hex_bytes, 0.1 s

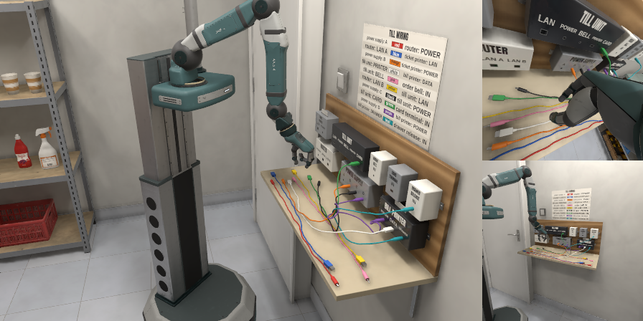R 211 649 1382, -3 98 20, 83 13 -54, 17, tips 15 23 125, 16 67 126, 6 44 74. Base. Camera 1664, -1 41 91, 100 3 0

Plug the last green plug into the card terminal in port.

8877F58827DF7CE759E128017E881A7F487782680080081A800800800
